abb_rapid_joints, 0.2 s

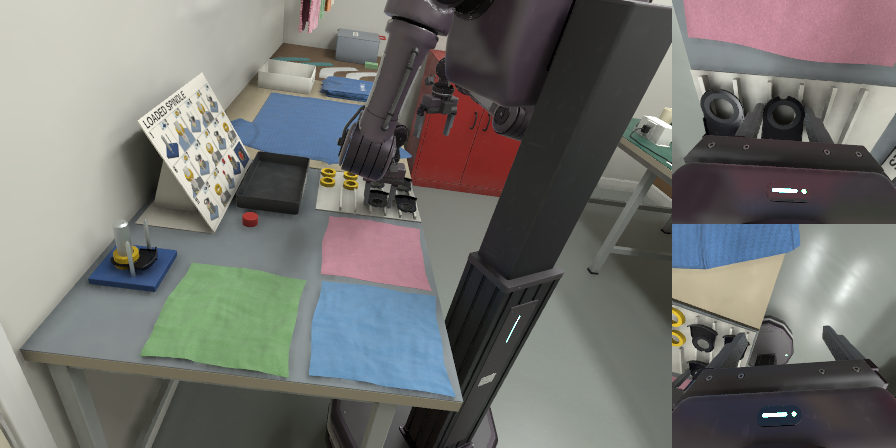R joints 14 -9 17 87 -57 -105 41, 495 -214 148, 0 0 -100, 0 -100 0, 110. L joints -4 15 -32 94 -53 -77 -121, 313 73 25, 0 0 -100, 45 89 0, 57. Torso joints 900. Base. Camera -538 678 606, 73 -41 -55, -42 -90 12
T_ROB_R: MoveAbsJ [14.4,-8.8,17.0,86.8,-56.8,-104.9,41.2], vmax, fine, tool0;
T_ROB_R: g_MoveTo 110.0;
T_ROB_L: MoveAbsJ [-4.2,15.2,-32.1,94.2,-52.8,-76.8,-120.9], vmax, fine, tool0;
T_ROB_L: g_MoveTo 57.1;
Set_torso [900.3];
Set_base [0.0,0.0,0.0];

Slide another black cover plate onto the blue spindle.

T_ROB_R: MoveAbsJ [14.4,-8.8,17.0,86.9,-56.8,-104.9,41.2], vmax, fine, tool0;
T_ROB_L: MoveAbsJ [-7.5,11.2,-25.4,97.8,-58.4,-82.0,-120.3], vmax, fine, tool0;
T_ROB_L: g_MoveTo 47.3;
Set_base [0.0,-0.2,0.0];
